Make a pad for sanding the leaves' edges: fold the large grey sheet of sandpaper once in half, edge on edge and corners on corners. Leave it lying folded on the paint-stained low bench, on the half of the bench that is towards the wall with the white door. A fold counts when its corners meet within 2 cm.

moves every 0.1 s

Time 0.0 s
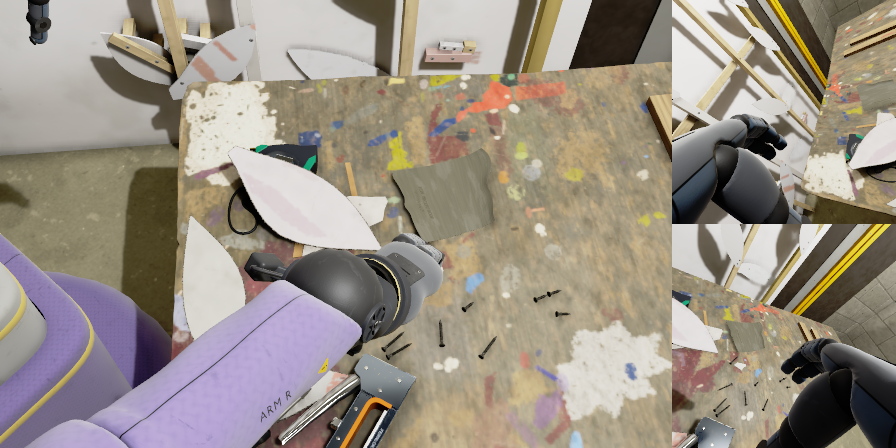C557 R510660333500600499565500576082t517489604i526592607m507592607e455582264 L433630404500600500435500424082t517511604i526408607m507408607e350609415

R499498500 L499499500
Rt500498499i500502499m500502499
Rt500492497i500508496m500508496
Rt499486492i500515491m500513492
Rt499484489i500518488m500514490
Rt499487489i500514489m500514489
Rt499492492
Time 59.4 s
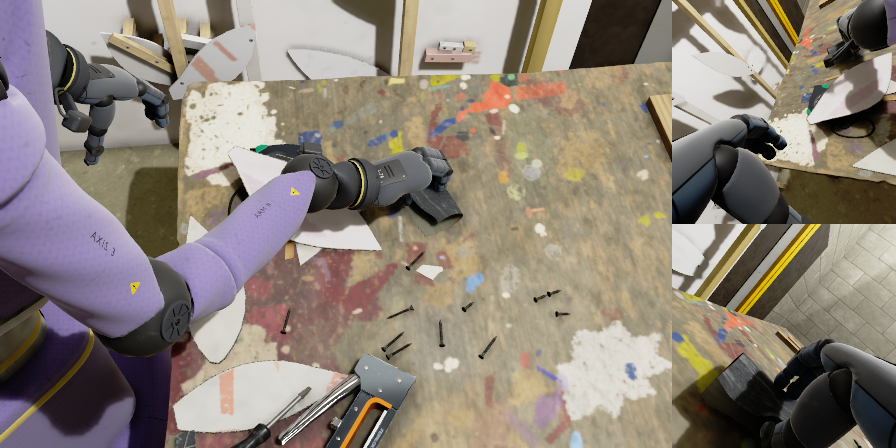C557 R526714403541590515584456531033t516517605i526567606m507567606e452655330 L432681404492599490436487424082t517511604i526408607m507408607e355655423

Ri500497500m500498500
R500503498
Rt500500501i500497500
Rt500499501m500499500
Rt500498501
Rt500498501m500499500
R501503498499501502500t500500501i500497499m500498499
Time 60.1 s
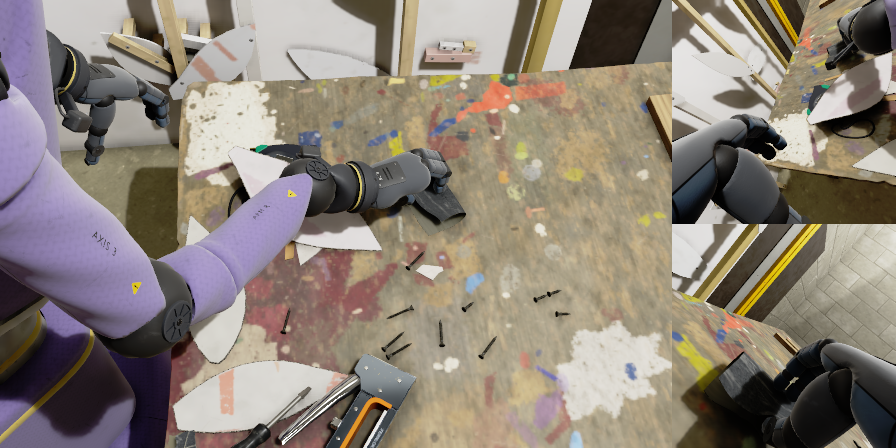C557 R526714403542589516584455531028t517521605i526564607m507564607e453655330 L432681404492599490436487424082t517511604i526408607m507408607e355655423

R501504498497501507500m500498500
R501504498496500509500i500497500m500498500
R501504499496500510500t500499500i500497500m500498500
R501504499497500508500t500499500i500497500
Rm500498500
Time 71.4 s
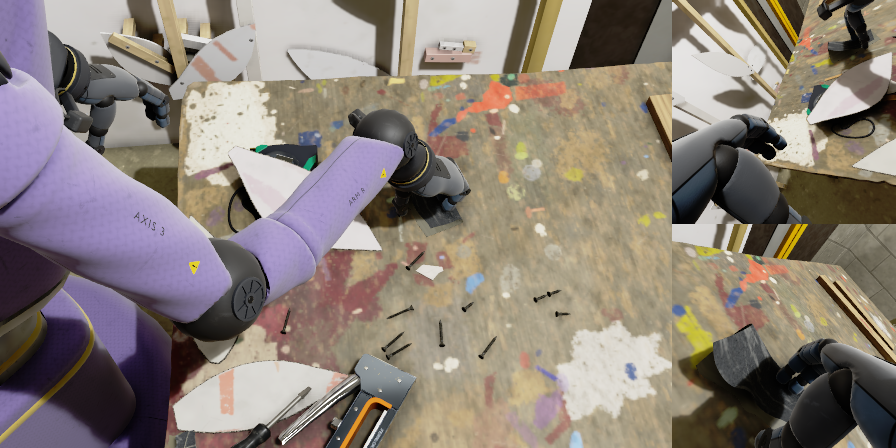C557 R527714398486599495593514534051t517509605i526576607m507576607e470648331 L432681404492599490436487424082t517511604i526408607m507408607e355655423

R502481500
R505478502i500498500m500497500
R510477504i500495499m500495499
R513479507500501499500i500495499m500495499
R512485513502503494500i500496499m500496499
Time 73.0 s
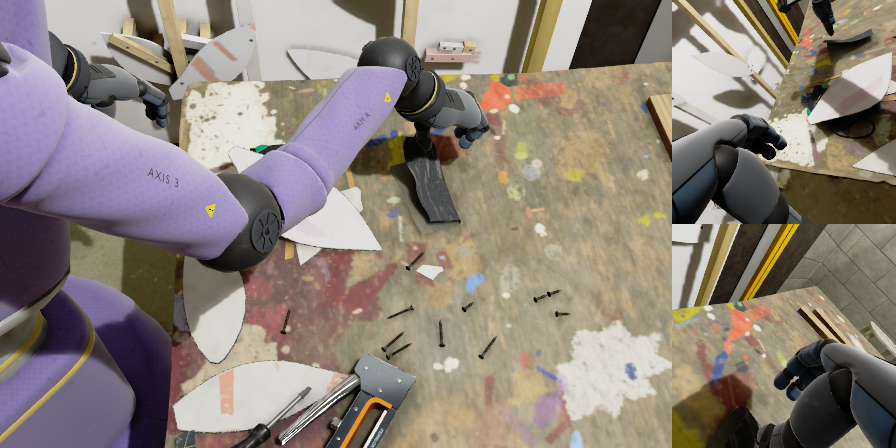C557 R534703416499600500597501525036t517514605i526566606m507566606e472645346 L432681404492599490436487424082t517511604i526408607m507408607e355655423

R479515496504500487500t500505500i500496500m500498500
R479518494504500485500t499500500i500500501m500500501
R482520495504500486500i500501500m500501500
R487521498503500489500t500499500i500501500m500501500
R492518498502500493500
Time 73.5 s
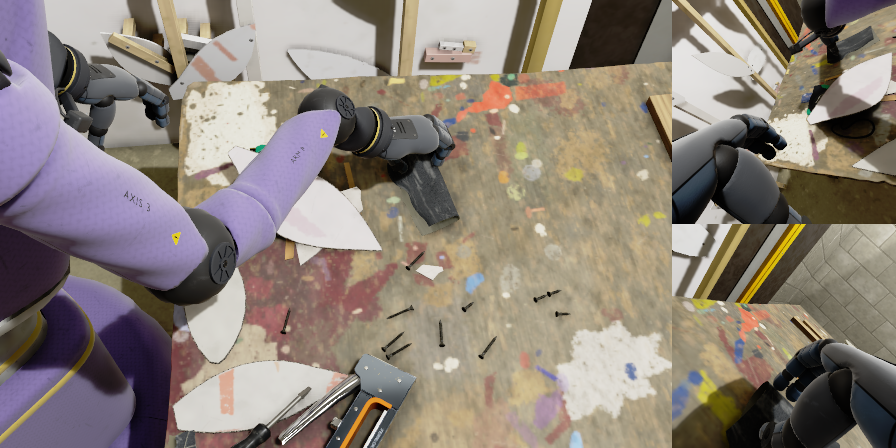C557 R526713415522597506594477525033t516516605i526565607m507565607e462651342 L432681404492599490436487424082t517511604i526408607m507408607e355655423

R496509499
hold
R499502499500500500500
Rt501499501
R499502498i500499500m500499500
Rt502498501
R500503498499500503500
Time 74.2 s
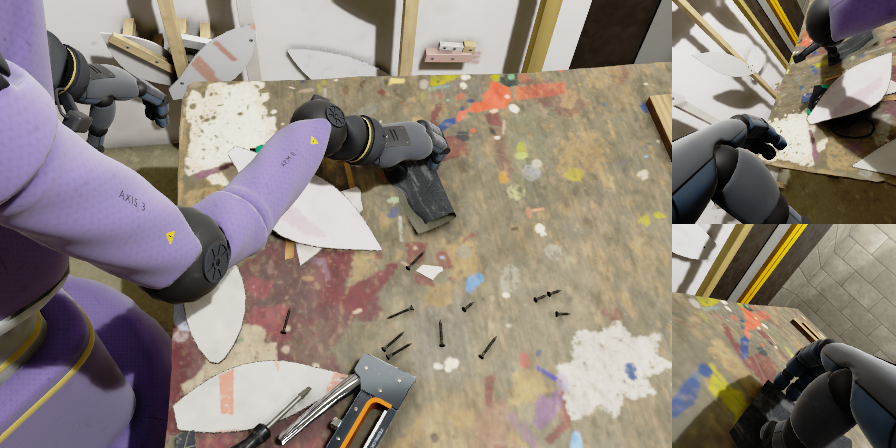C557 R525715415524597507593475525032t516517606i526565607m507565607e460652342 L432681404492599490436487424082t517511604i526408607m507408607e355655423

R502505498497501509500
R503507499495501515500
R503507499494500518500t502497501
R502507498495500518500
R501504498496500516500t503497501
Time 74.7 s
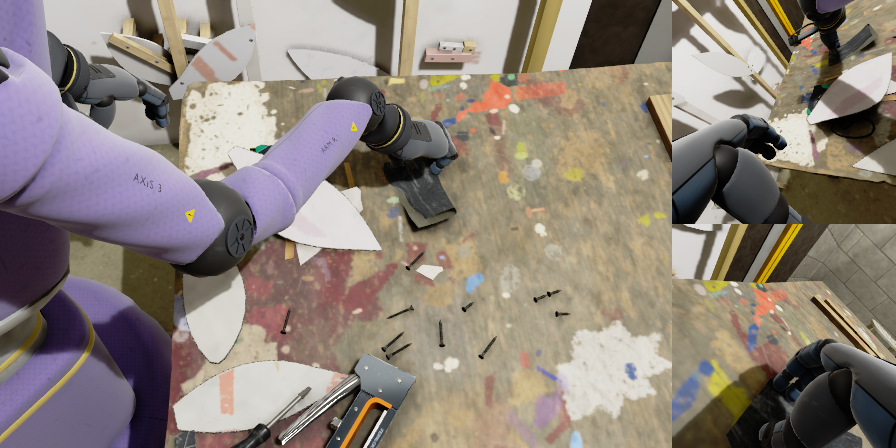C557 R526716415497600500597502525033t517515606i526564606m507564606e466648347 L432681404492599490436487424082t517511604i526408607m507408607e355655423

R500499498496500513500t503497500
R499490498497500509500t500500499i500501500
R502479499t499501499
R509466501500500502500t498502499e512494496
R516465497501500499500
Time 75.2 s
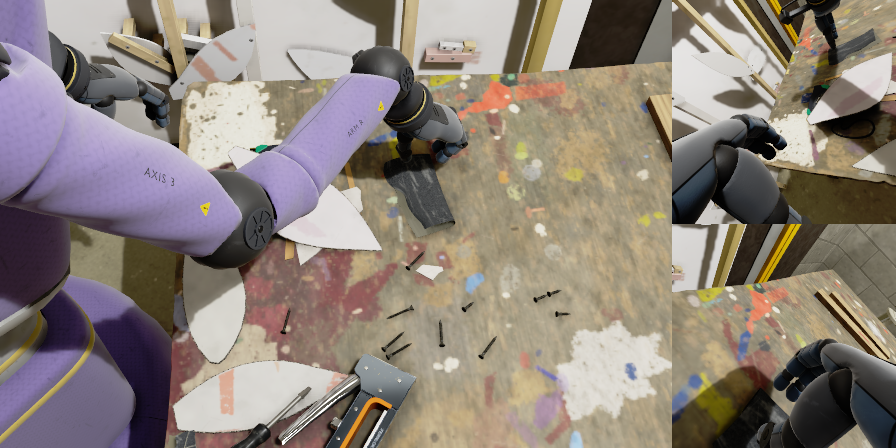C557 R529706415487599497596513525034t517515605i526565606m507565606e471646348 L432681404492599490436487424082t517511604i526408607m507408607e355655423

R520478482502500493500
R518492474502500491500
R510498483501500494500
hold
hold
hold
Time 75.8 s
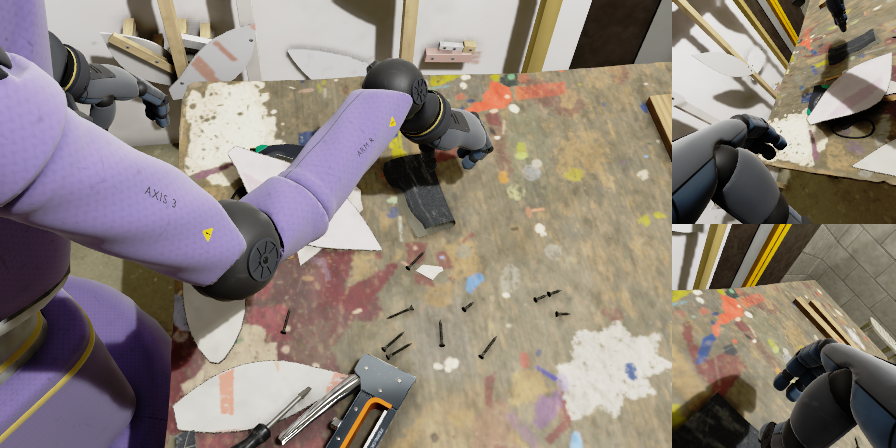C557 R535703408497600499597504525033t517516605i526565606m507565606e473646340 L432681404492599490436487424082t517511604i526408607m507408607e355655423

R496500486501500498500t500497500i500503500m500503500
R493501473501500496500
R491502466501500495500
R492502470501500496500
R495501481
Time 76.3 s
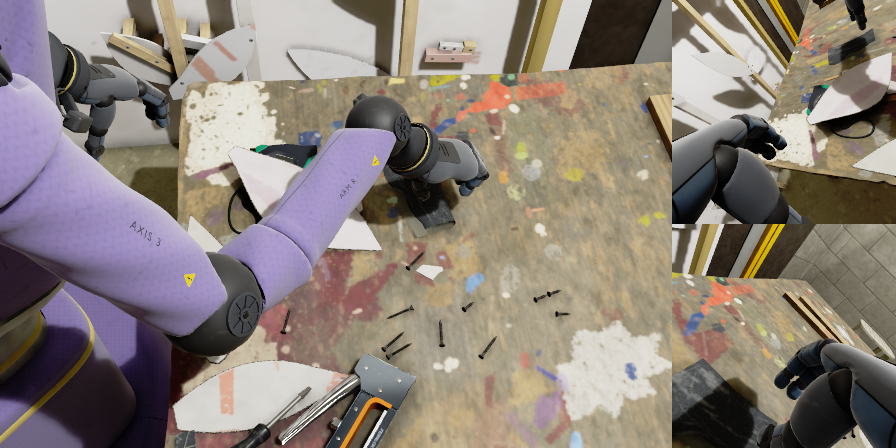C557 R533704396503600500597497525038t517513605i526567606m507567606e469649326 L432681403492599490436487424082t517511604i526408607m507408607e355655423

R498499494501500499500
hold
hold
R495511499501500493500t500498500i500502500m500502500
R492523499503500487500
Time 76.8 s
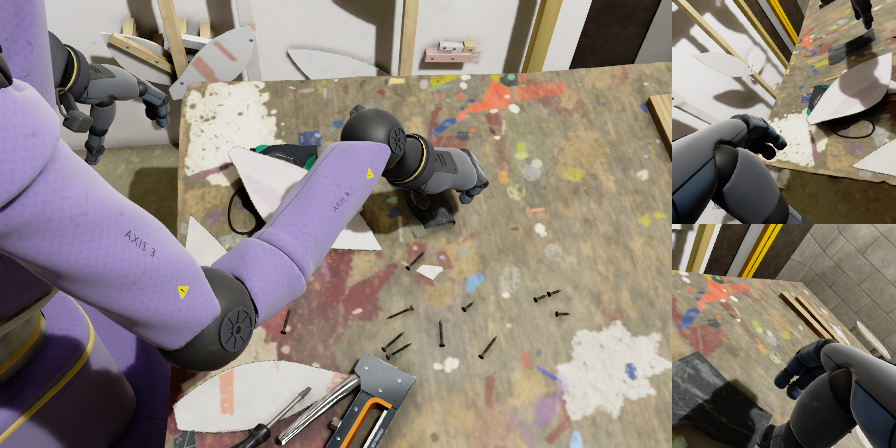C557 R532706394507600502596492525039t516513605i526568606m507568606e467650324 L432681404492599490436487424082t517511604i526408607m507408607e355655423

R490523499504500485500
R494514499504500487500
R496510499
R499506500500500500500
R500502500499500502500
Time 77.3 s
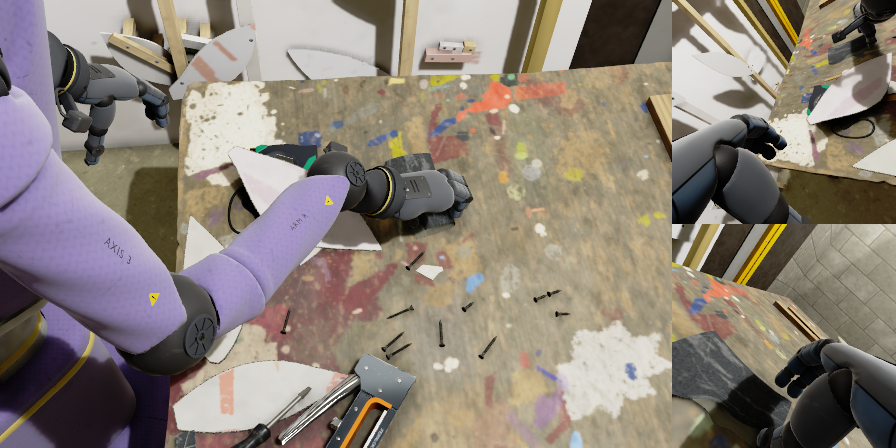C557 R530714394523597507594476525042t516511605i526569606m507569606e459653325 L432681403492599490436487424082t517511604i526408607m507408607e355655423

Rt501500501
R499502499
hold
R499502499500500501500t501504500i500496500m500496500
R499504499498500505500i500497500m500499500
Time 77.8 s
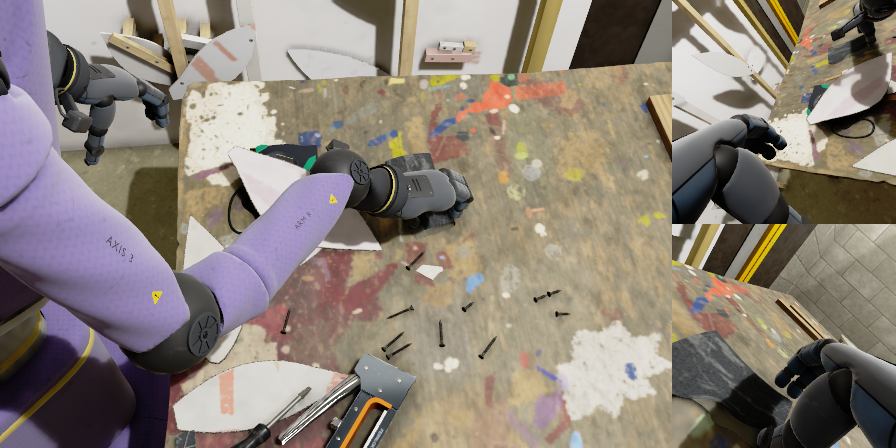C557 R530715394520598506595479525040t516512606i526568606m507568606e460653325 L432681404492599490436487424082t517511604i526408607m507408607e355655423

R499505499497500508500t501505500i500497500m500498500
R499505498498500507500t501506500i500497500m500499500
R497504498498500505500
R497504498499500503500m500498500
Rt501504500i500496500m500498500
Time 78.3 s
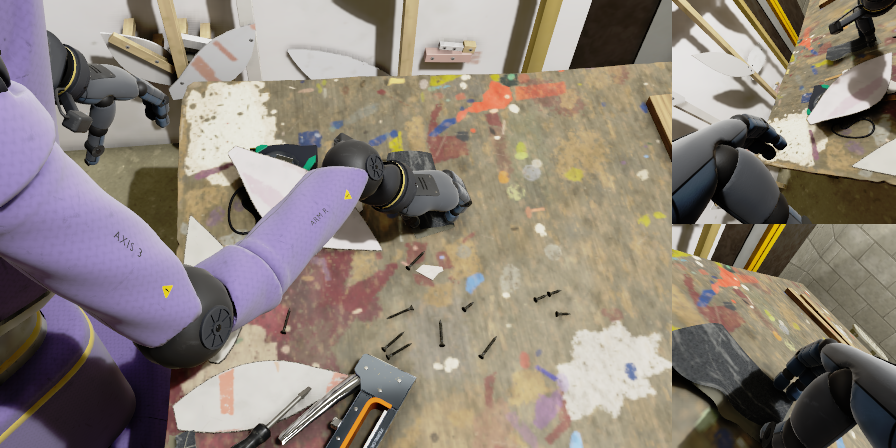C557 R529715394510599503596489526033t516517605i526565606m507565606e463652326 L432681404492599490436487424082t517511604i526408607m507408607e355655423

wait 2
Rt501503500m500499500
R499503499499500501500t501502500i500499500
R500505499498500505500
R501506499497500510500
R501505499496500512500
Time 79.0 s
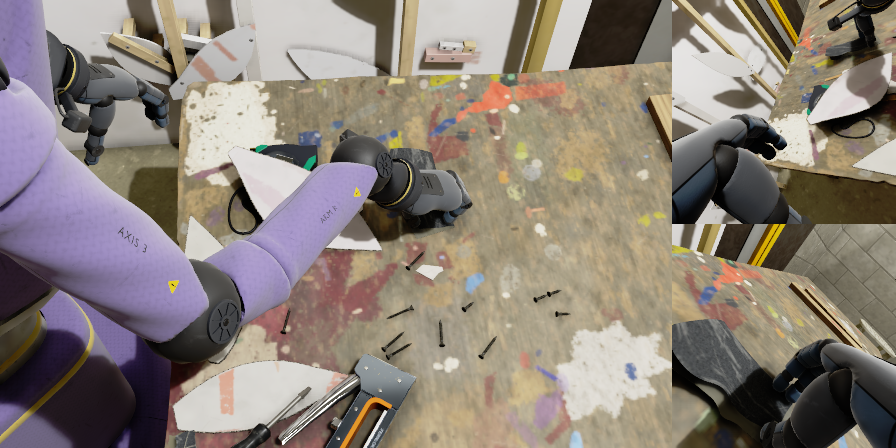C557 R530716394503600501597497526030t516517605i526563606m507563606e465651327 L432681404492599490436487424082t517511604i526408607m507408607e355655423

R501502499496500512500e516493508
R500493498497500509500t501501500
R499484498498500506500t500497500i500504501m500504501
R501475501
R502471505500500500500t500497500
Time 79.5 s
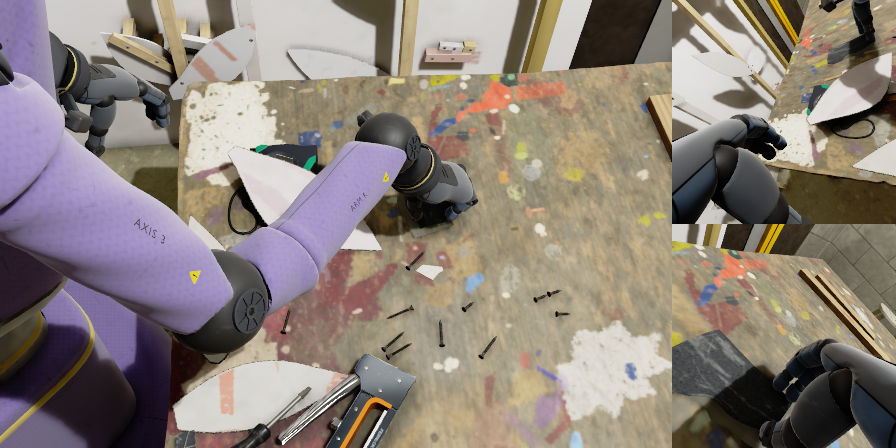C557 R530711394489599497596511525032t516516606i526565607m507565607e471648328 L432681404492599490436487424082t517511604i526408607m507408607e355655423

R499474513501500496500i500501500m500501500
R495480518502500493500
R494488513502500494500
R497495505
R499499501500500500500
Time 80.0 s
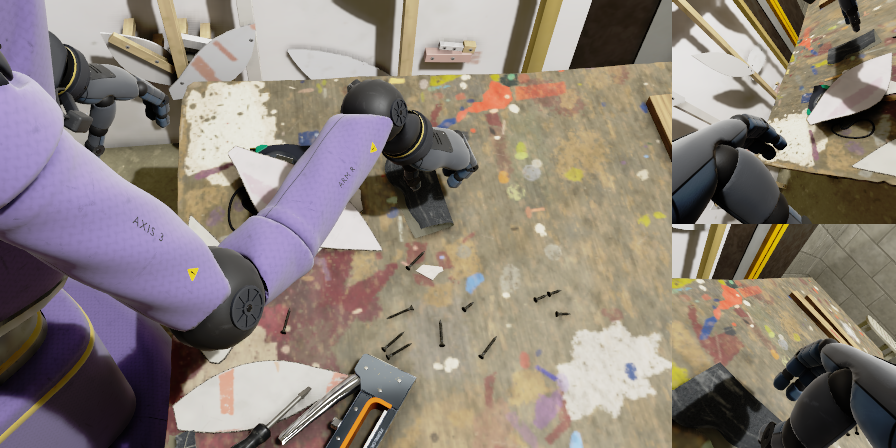C557 R530702400497600500597503525034t516515606i526566607m507566607e470649329 L432681403492599490436487424082t517511604i526408607m507408607e355655423

hold
R499495499t500494500i500505500m500505500
R497477500500500501500t500482500i500517500m500517500
R494458500499500502500t501474498i500528498m500522499
R487449501499500502500t501469493i500533492m500533492e508495495
